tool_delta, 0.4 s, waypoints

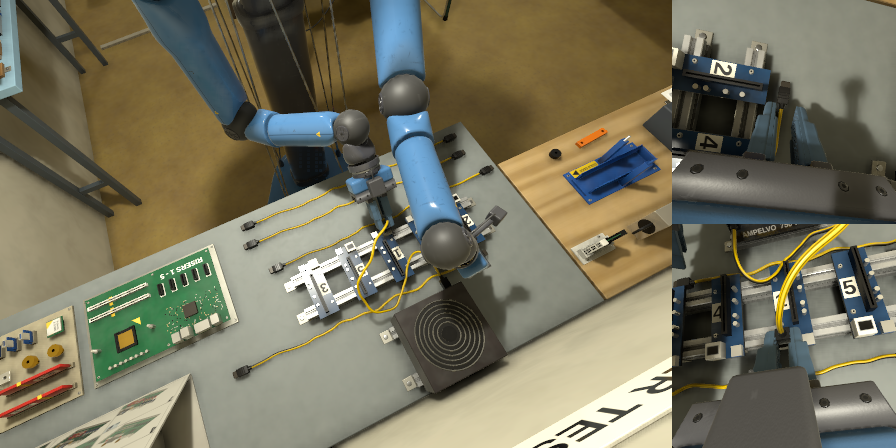R 64 715 318, 31 68 -66, -91 1 -42, 15. L 249 705 235, 48 85 22, 42 -1 -91, 20. Base. Camera 777, -6 91 40, 100 7 0

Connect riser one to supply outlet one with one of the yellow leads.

R499500503500499500485 L500502501500500500500 B500500500
